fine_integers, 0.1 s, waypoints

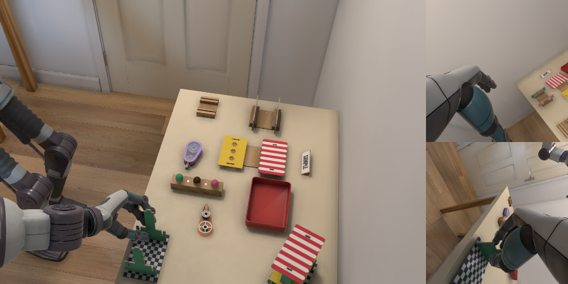R 638 -340 857, 63 12 -76, -15 99 3, 22, tips 21 37 153, 30 79 155, 5 79 155. L 707 332 1263, 0 0 -100, -100 0 0, 119, tips 22 14 152, 30 -130 154, 6 -130 154. Base. Camera 940 -887 1885, -15 64 -76, 97 25 2
63752,-34023,85688,-1733,24377,1079,2175,2093,3692,15348,3004,7907,15493,522,7907,15481,70695,33189,126283,22207,-22205,-16,11900,2152,1366,15190,2992,-12962,15359,582,-13012,15448,0,0,0

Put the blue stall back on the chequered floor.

61310,-32596,89688,-1631,24369,912,2160,2097,3663,15353,3001,7915,15491,524,7915,15478,70497,33242,126359,22217,-22203,-1,11900,2152,1366,15190,2992,-12962,15359,582,-13012,15448,0,48,0
